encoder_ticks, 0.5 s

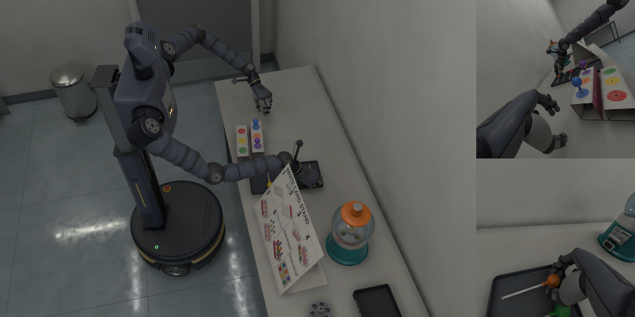R joints 44 6 -35 49 4 -48 69, 734 -117 783, 20 32 -93, 87 -50 1, 23, tips 15 27 125, 24 65 126, 7 65 126, -10 40 66, -22 39 60. L joints 44 67 -76 88 -30 31 93, 500 272 833, 11 -38 -92, -58 72 -37, 42, tips 15 -18 124, 23 -76 125, 7 -75 125, -10 -40 66, -21 -39 59. Torso joints 727. Base. Camera 539 -1342 2453, -7 63 -78, 100 4 -6
2543,2113,1646,2606,2097,1504,2831,23,15,27,125,24,65,126,7,65,126,-10,40,66,-22,39,60,2551,2810,1181,3053,1711,2400,3107,42,15,-18,124,23,-76,125,7,-75,125,-10,-40,66,-21,-39,59,727,0,0,2048

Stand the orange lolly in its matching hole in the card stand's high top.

2543,2113,1646,2605,2097,1504,2831,6,16,41,121,23,59,124,6,58,123,-10,40,61,-20,40,54,2551,2810,1181,3053,1711,2400,3107,42,15,-18,124,23,-77,125,7,-75,125,-10,-40,66,-21,-39,59,727,0,0,2048
